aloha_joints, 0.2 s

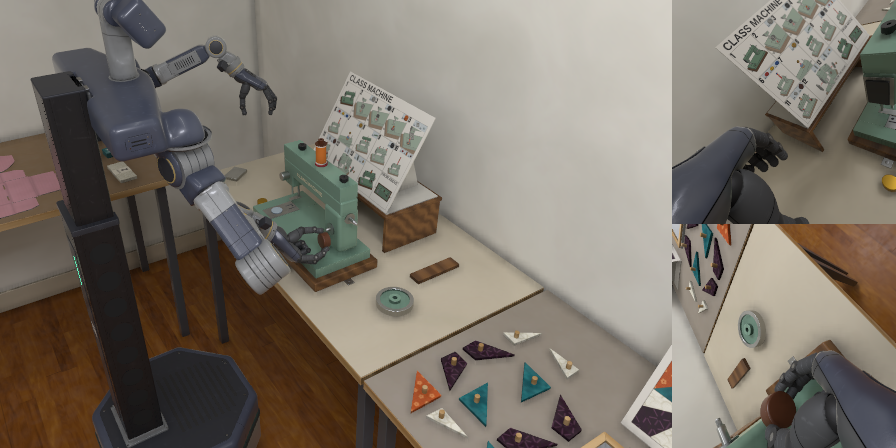R joints 75 56 -144 124 -26 -92 -111, 403 -263 910, 100 -8 -3, -7 -53 -84, 34, tips 14 22 124, 24 71 125, 6 72 125, -10 43 56, -22 42 51. L joints 71 76 -68 93 90 -75 -11, 504 299 1052, -3 -11 -99, -86 50 -3, 69, tips 15 -5 124, 21 -89 126, 4 -89 126, -13 -89 122, -27 -89 109. Torso joints 596. Base. Camera -303 -1429 1879, 45 70 -56, 84 -54 1
[1.234, 1.326, -1.186, 1.621, 1.566, -1.314, -0.183, 0.72, 0.015, -0.005, 0.124, 0.021, -0.089, 0.126, 0.004, -0.089, 0.126, -0.013, -0.089, 0.122, -0.027, -0.089, 0.109, 1.307, 0.974, -2.512, 2.160, -0.454, -1.609, -1.938, 0.36, 0.014, 0.022, 0.124, 0.024, 0.071, 0.125, 0.006, 0.072, 0.125, -0.010, 0.043, 0.056, -0.022, 0.042, 0.051, 0.596, 0.000, 0.000, 0.000]

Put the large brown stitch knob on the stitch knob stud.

[1.235, 1.325, -1.186, 1.622, 1.566, -1.314, -0.184, 0.72, 0.015, -0.005, 0.124, 0.021, -0.089, 0.126, 0.004, -0.089, 0.126, -0.013, -0.089, 0.122, -0.027, -0.088, 0.109, 1.201, 0.902, -2.509, 2.105, -0.532, -1.718, -2.035, 0.21, 0.017, 0.042, 0.119, 0.023, 0.062, 0.123, 0.005, 0.060, 0.122, -0.010, 0.043, 0.056, -0.022, 0.042, 0.051, 0.596, 0.000, 0.000, 0.000]
